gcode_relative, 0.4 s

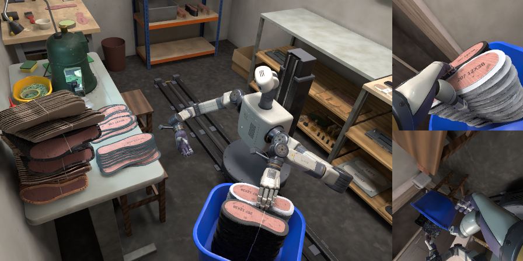R 519 -25 532, -3 95 31, 11 31 -94, 47, tips 15 16 124, 21 78 125, 4 77 125, -12 78 122, -27 80 110. L 415 499 671, 27 26 -93, -66 -65 -38, 96, tips 15 10 124, 21 -103 125, 4 -104 125, -13 -104 121, -28 -102 103. Base. Camera 1052 1052 1706, -36 -67 -65, -90 43 6

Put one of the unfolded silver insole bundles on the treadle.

T1 G91 G1 X0.0 Y0.0 Z0.0 A0.0 B0.0 C0.0 S46.9
T2 G91 G1 X-0.7 Y0.0 Z-2.1
T2 M100 (index) 0.3 2.0 -0.1
